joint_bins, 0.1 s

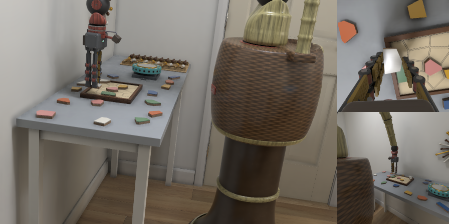R joints 6 38 30 81 1 31 16, 644 -63 71, 0 0 -100, -38 -93 0, 38. Torso joints 308. Base. Camera 601 1467 457, -15 -94 -30, -99 13 10

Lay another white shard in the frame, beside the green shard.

130 130 129 127 129 125 119 69 128 128 128 128
